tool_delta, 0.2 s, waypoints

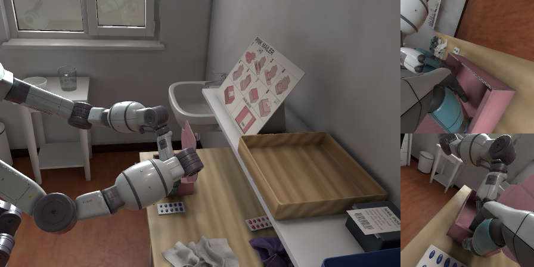R -30 922 1078, 0 100 0, -24 0 97, 0, tips 22 58 151, 23 84 154, 9 56 79. L -26 938 1249, 53 84 16, -7 -15 99, 23, tips 21 -29 153, 22 -90 155, 9 -54 93. Base. Camera 1746, 4 51 86, 100 -8 0

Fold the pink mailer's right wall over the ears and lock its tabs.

R501495490500501500500t500495500i501500500m500500501 L513499519497504503492t500498499i501505500m500500498 B500500500
